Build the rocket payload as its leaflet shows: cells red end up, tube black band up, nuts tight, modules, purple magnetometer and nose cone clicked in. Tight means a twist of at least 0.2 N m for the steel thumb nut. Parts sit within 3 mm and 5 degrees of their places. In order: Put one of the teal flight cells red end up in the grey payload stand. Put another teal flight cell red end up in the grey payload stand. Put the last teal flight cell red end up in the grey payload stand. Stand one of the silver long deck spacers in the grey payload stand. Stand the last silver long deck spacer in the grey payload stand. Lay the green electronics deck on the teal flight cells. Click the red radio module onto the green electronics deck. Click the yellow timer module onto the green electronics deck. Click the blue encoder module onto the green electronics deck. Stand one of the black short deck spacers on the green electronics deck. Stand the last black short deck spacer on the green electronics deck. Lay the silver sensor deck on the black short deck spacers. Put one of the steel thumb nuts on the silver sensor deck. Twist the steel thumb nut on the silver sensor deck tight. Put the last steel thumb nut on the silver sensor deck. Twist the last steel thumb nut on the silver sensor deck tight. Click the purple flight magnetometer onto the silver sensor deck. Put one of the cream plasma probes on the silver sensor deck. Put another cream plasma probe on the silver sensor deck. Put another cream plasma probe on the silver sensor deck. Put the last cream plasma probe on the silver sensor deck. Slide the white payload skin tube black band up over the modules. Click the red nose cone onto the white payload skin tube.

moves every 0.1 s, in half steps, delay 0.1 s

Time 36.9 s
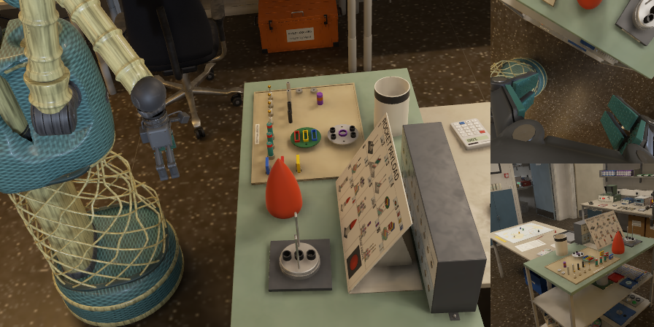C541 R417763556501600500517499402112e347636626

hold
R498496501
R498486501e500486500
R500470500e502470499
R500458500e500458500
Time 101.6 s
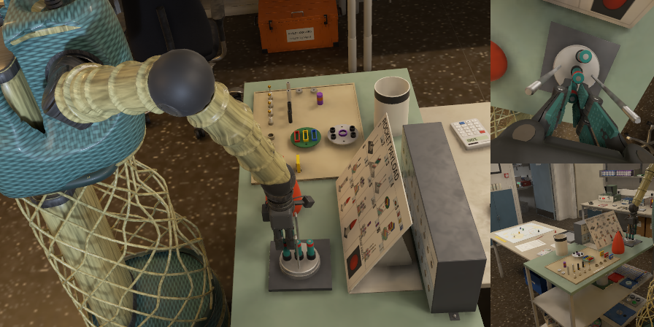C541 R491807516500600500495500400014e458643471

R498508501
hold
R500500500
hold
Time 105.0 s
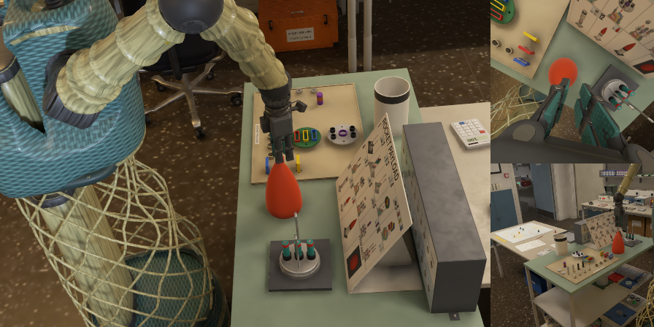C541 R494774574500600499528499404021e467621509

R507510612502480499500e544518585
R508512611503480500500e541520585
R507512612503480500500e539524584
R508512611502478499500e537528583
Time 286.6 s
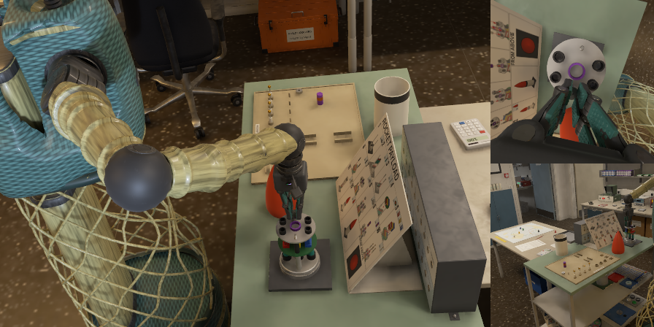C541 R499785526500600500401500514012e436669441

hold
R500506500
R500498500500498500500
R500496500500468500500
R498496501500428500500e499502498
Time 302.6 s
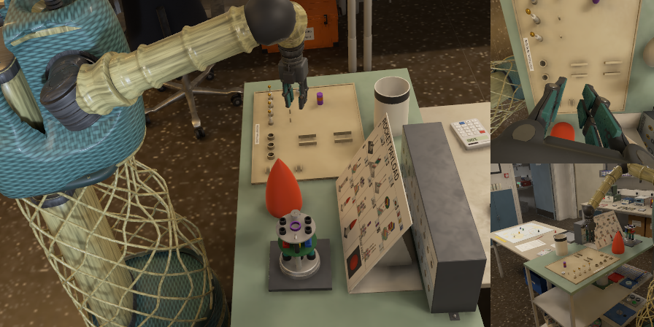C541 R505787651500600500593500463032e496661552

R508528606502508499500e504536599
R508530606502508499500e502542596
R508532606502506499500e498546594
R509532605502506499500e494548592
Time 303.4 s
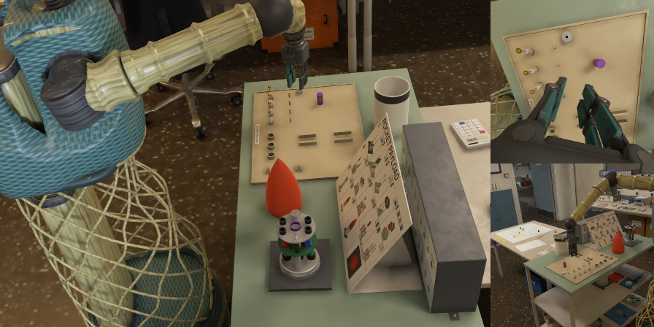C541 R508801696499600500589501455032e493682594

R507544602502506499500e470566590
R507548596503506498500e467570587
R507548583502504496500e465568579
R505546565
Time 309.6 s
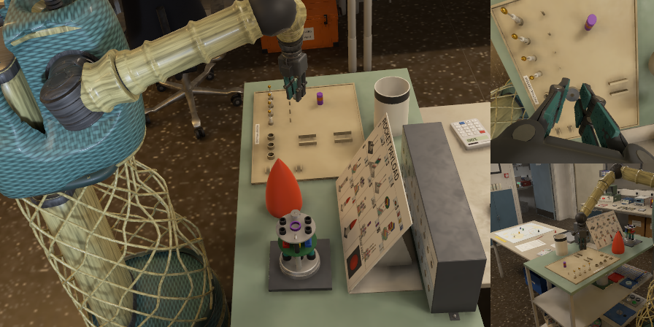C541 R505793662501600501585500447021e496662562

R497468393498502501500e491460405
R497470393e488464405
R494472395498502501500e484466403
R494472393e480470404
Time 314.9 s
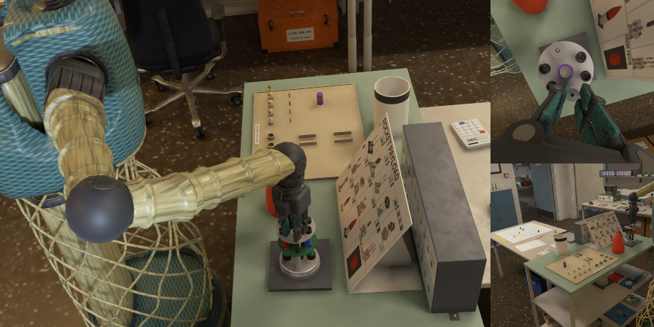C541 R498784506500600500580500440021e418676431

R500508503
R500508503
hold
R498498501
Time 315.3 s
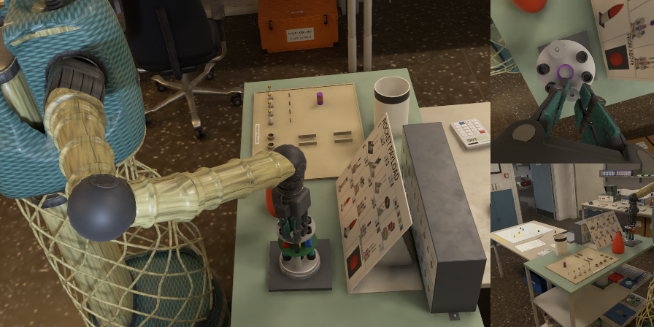C541 R498785506500600500580500440021e419676432

hold
hold
hold
R500498503
hold
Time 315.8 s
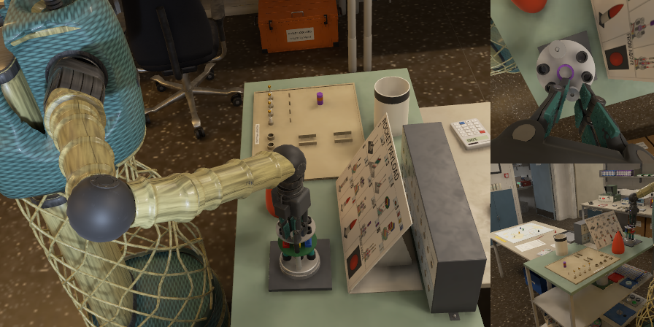C541 R498785506500600500580500440021e419676432

R500498503500500500510
R500498503500500500507
hold
R500500500
hold
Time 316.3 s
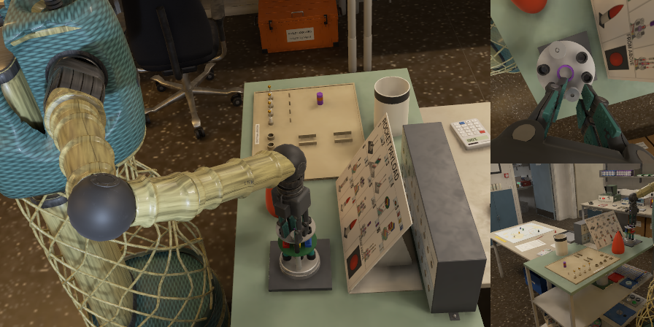C541 R498785507500600500580500440028e419676432

hold
hold
R500490503
R500482503
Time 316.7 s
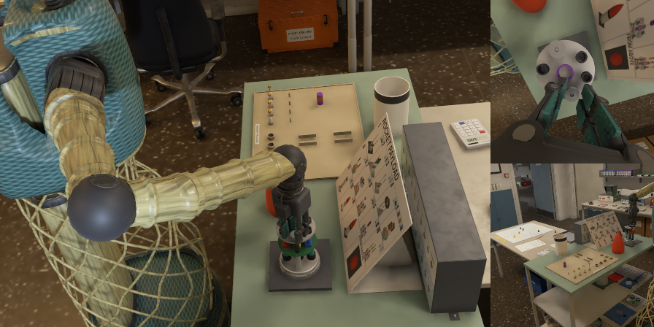C541 R498785506500600500580500440028e419676432

hold
hold
hold
hold
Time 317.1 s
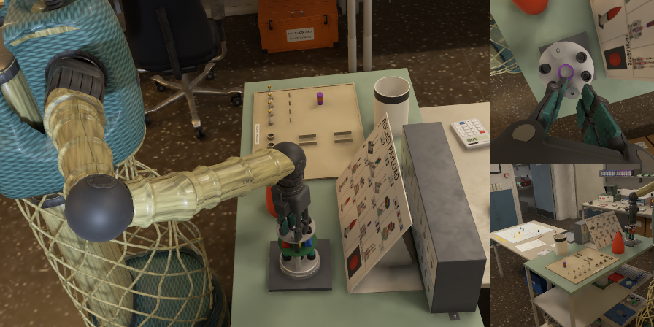C541 R498783506500600500580500440028e418676431

R498498501500458500484
R498498501500416500500e500500500
R500498503500402500500
R500500503500402500500e500500500
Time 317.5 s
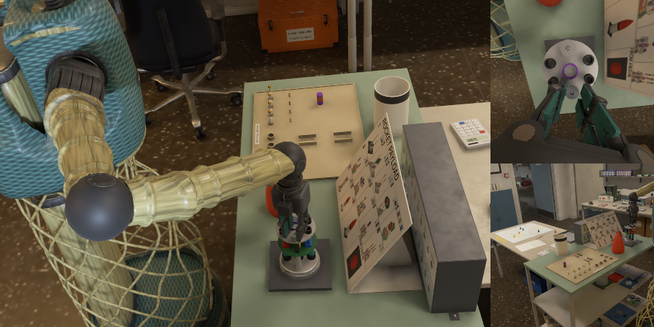C541 R498783506500600500599500484012e418675432

R500498500500400500500
R500498500500400500500e500504500
R501498502500400500500
R498500501500400500500e500500500
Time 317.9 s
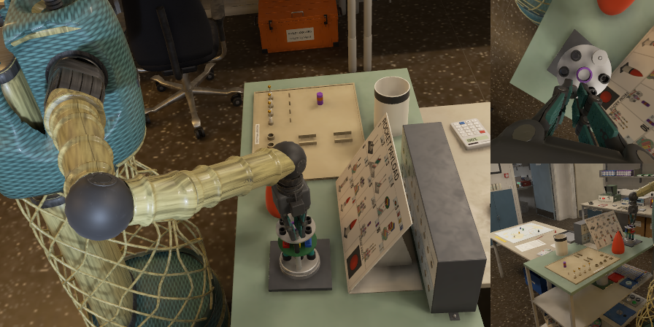C541 R498783506500600500588500548012e419675432

R498498501500400500500
R498500501500400500500e500502500
R500500503500400500500
R500500503500400500500e500502500
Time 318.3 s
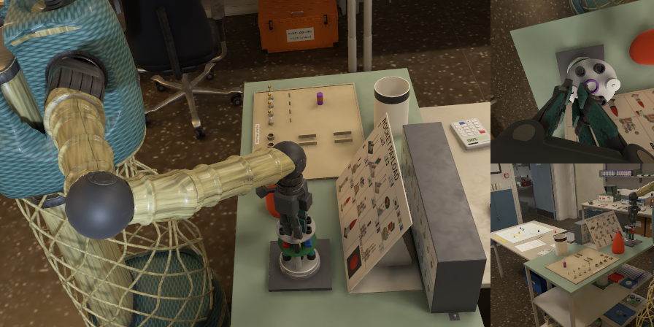C541 R498783506500600500522500597012e419674432

R501498502500400500500
R498498501500408500500e500504500
R498498501500442500500
hold
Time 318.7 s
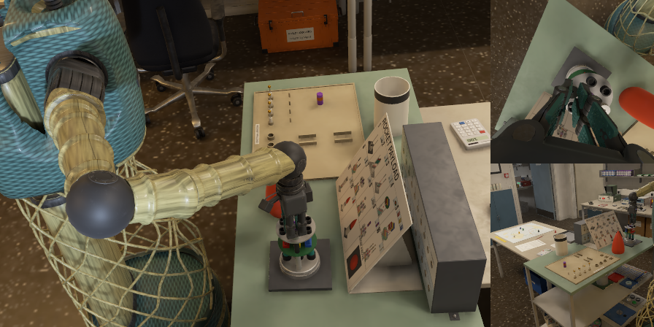C541 R498783507500600500464500593012e419675432

R500500500500496500500
hold
hold
hold
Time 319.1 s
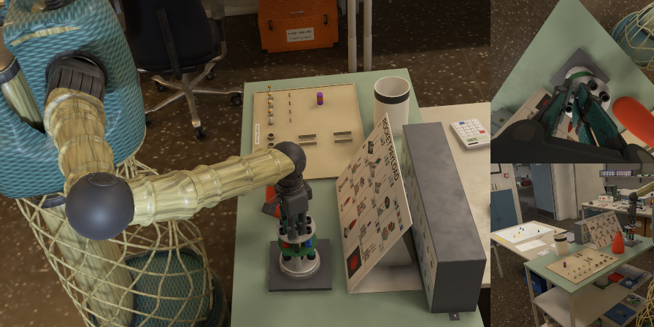C541 R498783506500600500460500592012e418675432

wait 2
R498506501
R498514501500508500500
R498512501500544500500
R498508501500580500500e499502498
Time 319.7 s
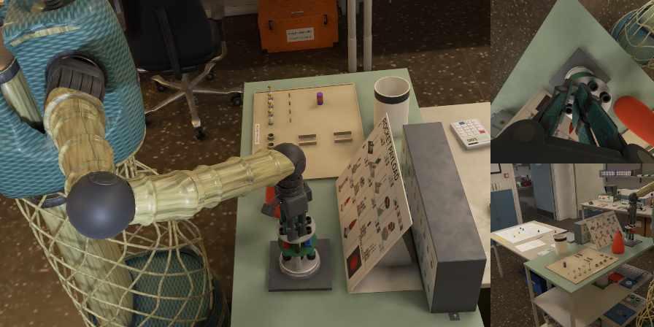C541 R498784506501600500473500596012e419674432

R498508501500598500500e499504498
R498508501500602500500e503508500
R498508501501604502500
R498508501501604502500
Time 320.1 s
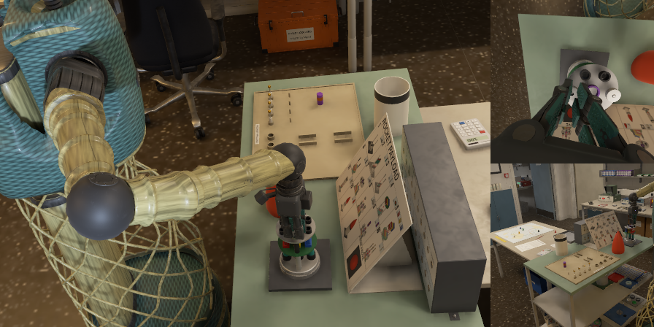C541 R498784506500600500545500590012e419675432

R498508501500604500500e504504502
R498508501500602500500e499506498
R498508501500602500500e503506500
R498508501500604500500e503504500
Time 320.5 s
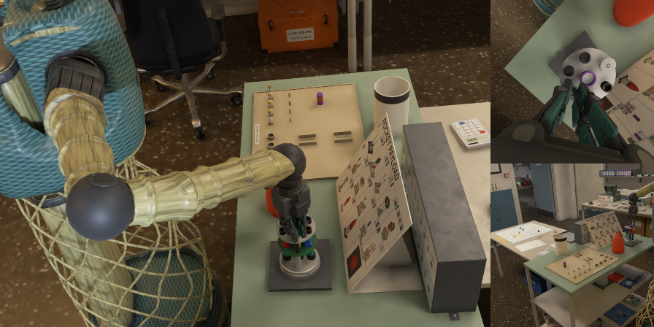C541 R498784506501600500594500534012e419676432

R500508503500604500500e503502500
R500508503501604502500e503504500
R500508503501602502500e503502500
R500508503500602500500e504502502
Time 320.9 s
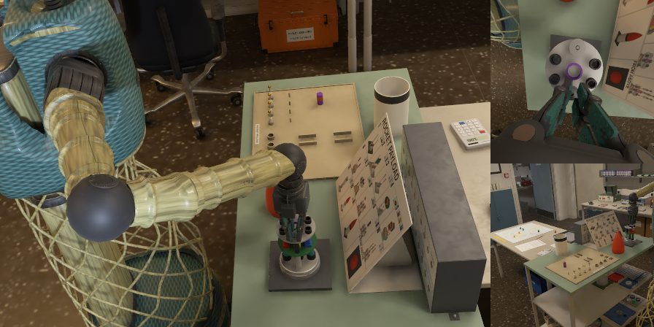C541 R498785506500600500592500460012e419676432

R500508503500604500500e499502498
R500508503500604500500e503504500
R500508503500602500500e502504499
R500508503500602500500e503504500
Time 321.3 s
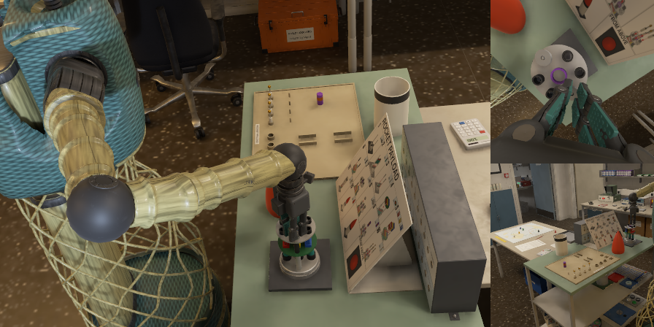C541 R498785506500600500539500408012e419676431

R500508503502604499500
R500508503502602499500
R500508503500602500500e503502500
R500508503500604500500e503504500
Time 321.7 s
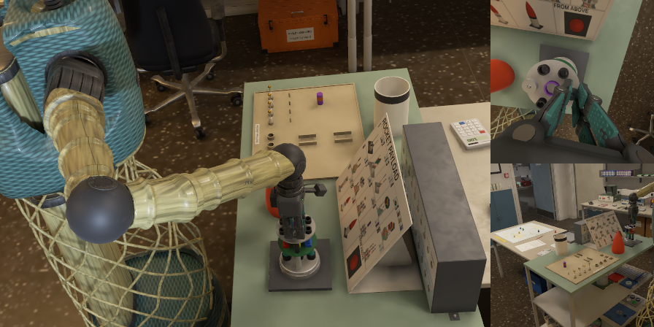C541 R498785506500600500465500406012e419677431

R500508503500604500500e503506500
R500508503502604499500
R500508503502602499500
R500508503500602500500e503504500
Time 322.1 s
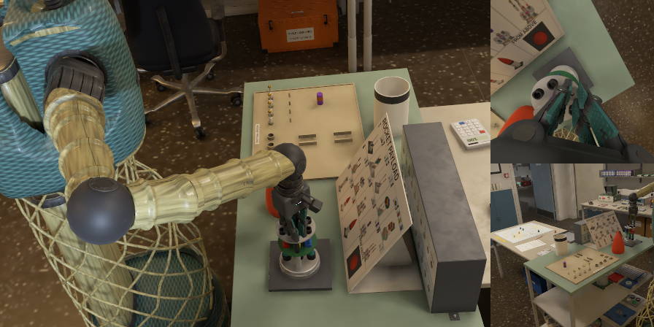C541 R498785506500600500410500457012e419677431

R500508503500602500500
R500508503502602499500
R500508503502584499500
R500508503500546500500
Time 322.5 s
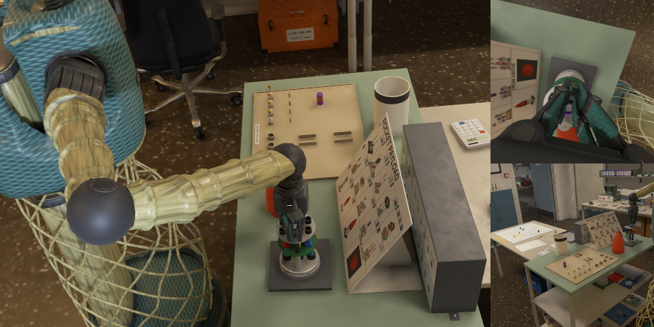C541 R498785506500600500403500526012e418677431

hold
hold
hold
hold
hold
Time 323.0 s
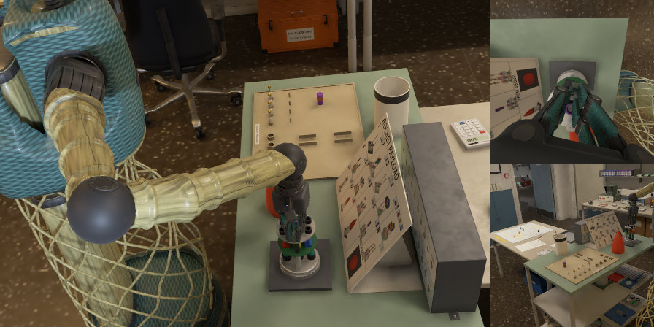C541 R498785506500600499405500532012e419677431

R498500501
R498492501503492500500e487512493
R498492501501458502500e489508493
R498496501500420500500e499504498
R498498501500402500500
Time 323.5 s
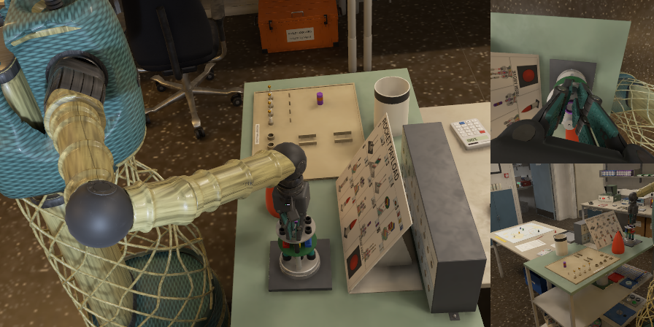C541 R498784506500600500401500511012e418679431

R500498503500398500500
R500500503500398500500e500496500
R498500501500400500500
R500500500500400500500e500502500
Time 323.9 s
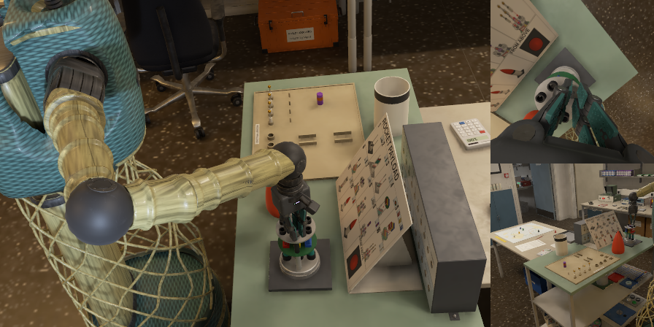C541 R498784507500600500420500439012e418678431

R501498502500398500500
R500500503500398500500
R498498501500398500500e501502502
R498498501500398500500
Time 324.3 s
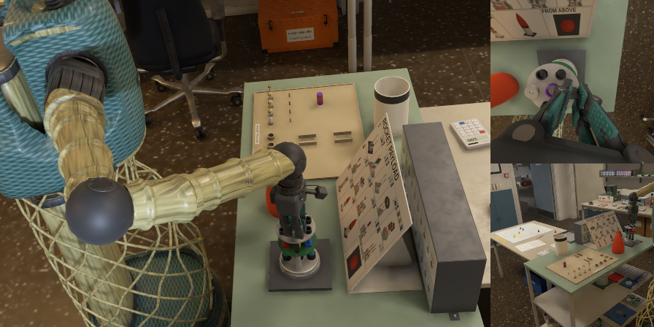C541 R498784507500600500484500401012e418677431

R500500500500398500500e500500500
R501500502500398500500
R500500503500398500500e500496500
R500498503500400500500e499500498
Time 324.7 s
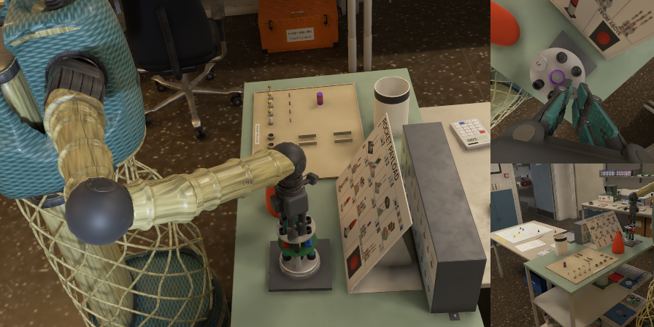C541 R498784506500600500557500418012e418677431

R498498501500400500500
R500500500500398500500e500496500
R500500500500398500500
R498500501500398500500e500500500
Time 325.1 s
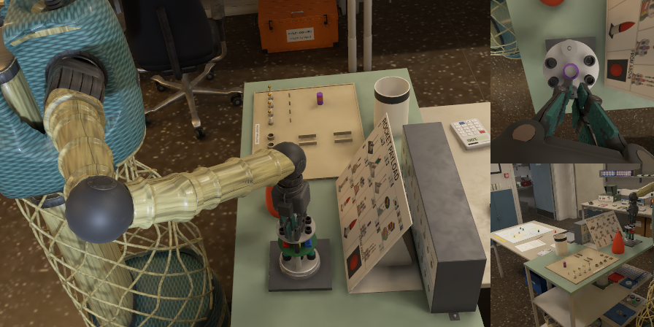C541 R498784506500600500599500488012e418676431

R498498501500398500500
R498498501500400500500e500502500
R500498503500398500500
R498500501500398500500e500504500
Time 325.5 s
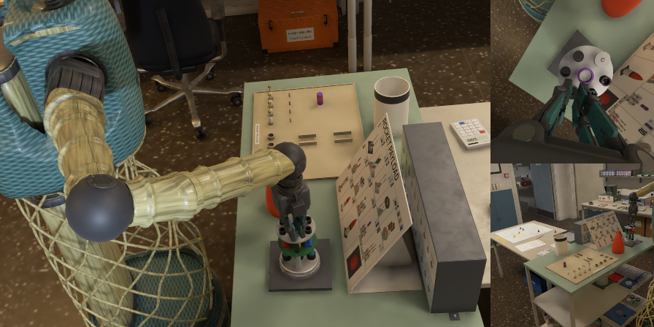C541 R498784506500600500585500552012e418676431

R500500500500398500500
R498500501500400500500e500502500
R500498503500400500500
R498498501500398500500e496498498
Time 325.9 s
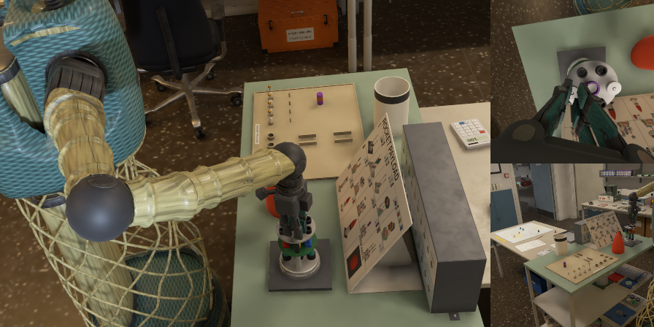C541 R498784506500600500526500597012e418676431

R500498500500398500500
R498504501501418502500e499500498
R500512503500458500500
R501514502500506500500
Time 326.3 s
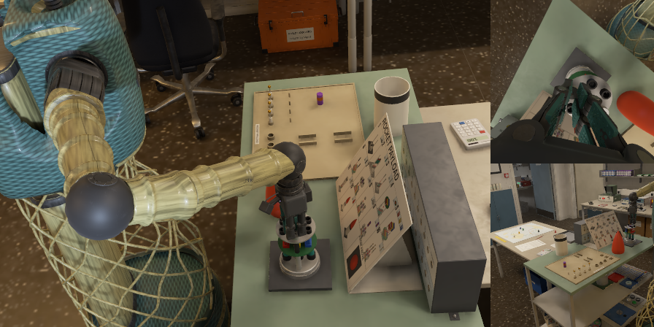C541 R498784506500600500462500593012e419675432

R501510502500558500500e506504501
R500510500500592500500e502508499
R500510500500602500500e499502498
R500510500500604500500e499502498
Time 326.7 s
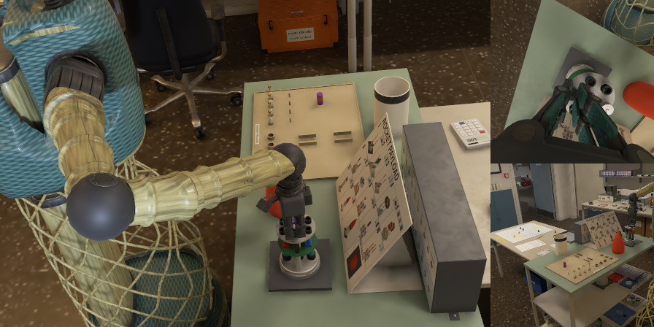C541 R498785507500600500506500600012e419676432

R500510500500604500500e503508500
R500510500500604500500e503504500
R500510500500604500500e503502500
R500510500500604500500e503504500
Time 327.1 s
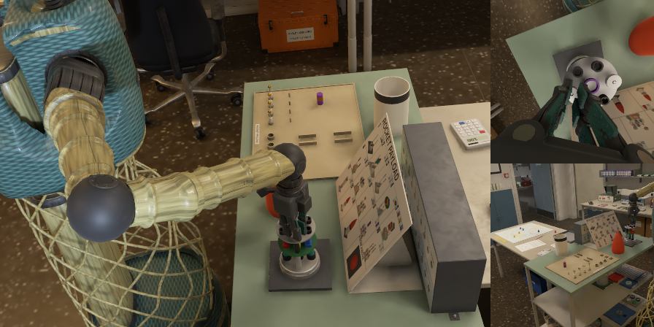C541 R498785507500600500573500568012e419676432

R500510500500606500500e503504500
R498510501500604500500e504504502
R498510501500604500500e503504500
R498510501500604500500e503504500
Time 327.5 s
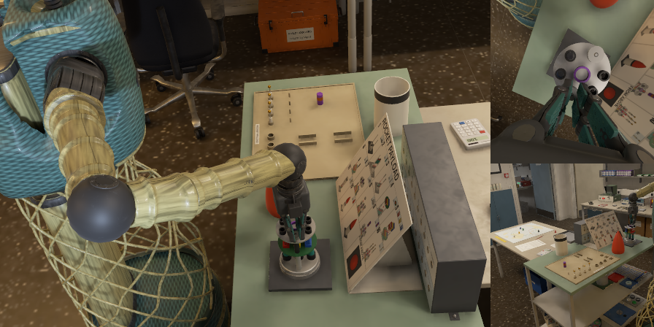C541 R498785507500600500600500499012e419677431

R498510501500604500500e503504500
R498510501500604500500
R497510502502604499500
R497510502502604499500e500506500
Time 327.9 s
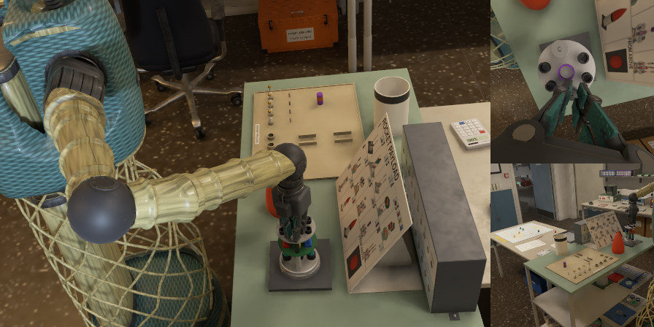C541 R498785506500600499572499431012e419677431

R497510502501604502500e503506500
R497510502501604502500e504506502
R497510502500604500500e499506498
R497510502500604500500e499506498
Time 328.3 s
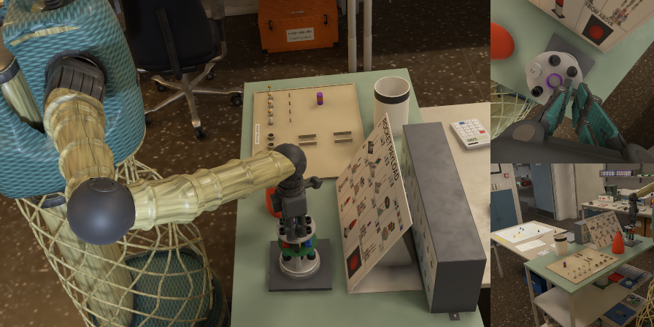C541 R498785506500600500504500400012e418678431

R497510502501604502500e503504500
R498510504501604502500e502504499
R498510504500606500500
R497510502500604500500
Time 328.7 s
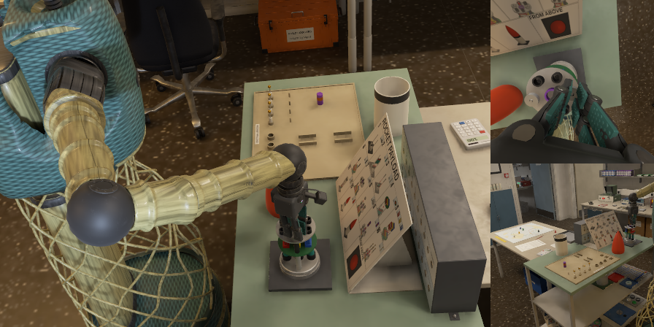C541 R498785506500600500434500425012e418678431

R497510502502604499500e500508500
R498510504502604499500e498510497
R498510504502604499500e498508497
R498510504501602502500e502506499
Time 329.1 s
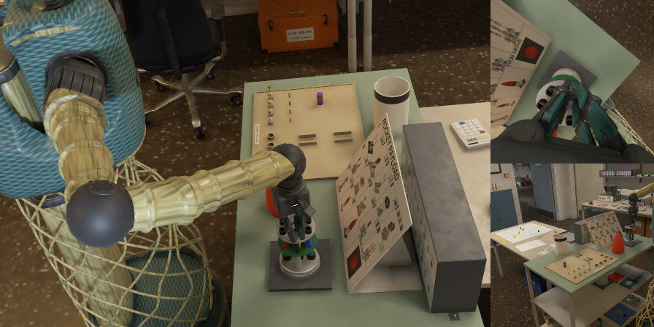C541 R498785506501600500400501491012e418679431

R498510504501570502500
R498510504500530500500
hold
hold
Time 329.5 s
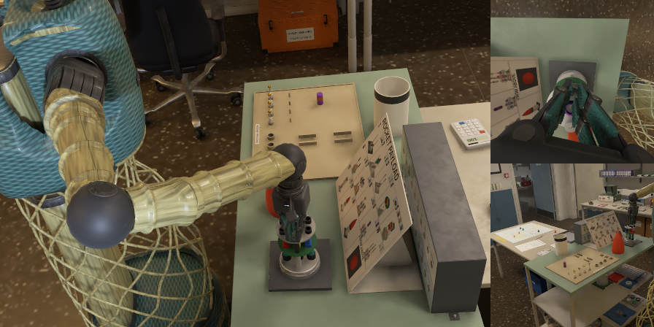C541 R498785506500600499405501531012e418679431

R500502503
R500494503503494500500
R498494501503460500500
R498496501500422500500
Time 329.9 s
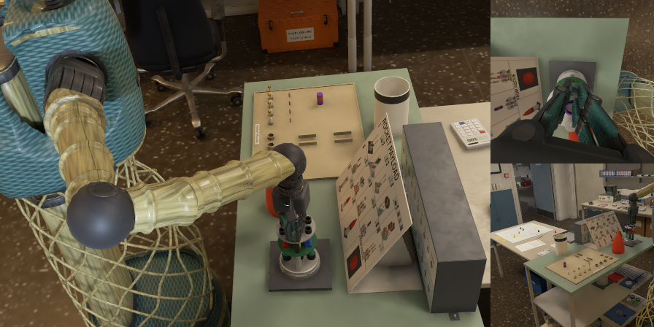C541 R498784507500600500403500526012e417680430

R498498501500402500500e501496502
R500498503500398500500
R501500502500400500500e499500498
R501498502500398500500
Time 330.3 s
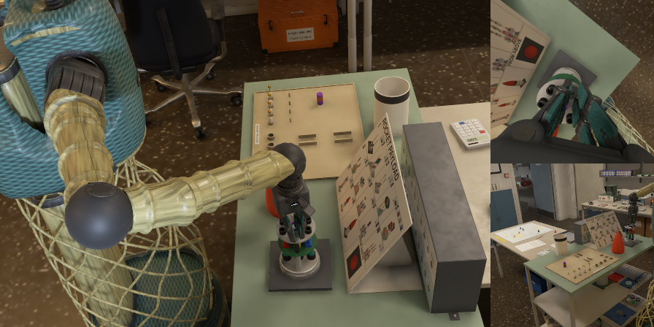C541 R498784507500600500410500456012e417679430

R498500501500398500500e500498500
R500498503500398500500
R498500501500398500500e500500500
R500500500500398500500
